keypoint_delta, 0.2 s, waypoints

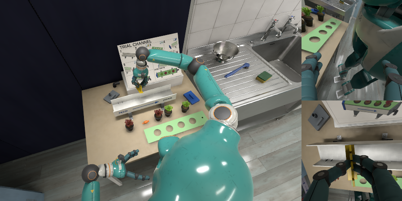R -89 721 638, -15 99 -7, 94 16 31, 0, tips 0 -8 144, 12 6 146, -12 7 146. L -69 795 182, 85 45 25, 41 -29 -86, 126, tips 0 75 145, 12 -74 147, -12 -74 147. Base. Camera 933, -2 81 59, 100 2 0

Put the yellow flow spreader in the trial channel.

R456513475499500501499500501t500524486i500480490m500480490 L500500500500500500500499500 B500500500
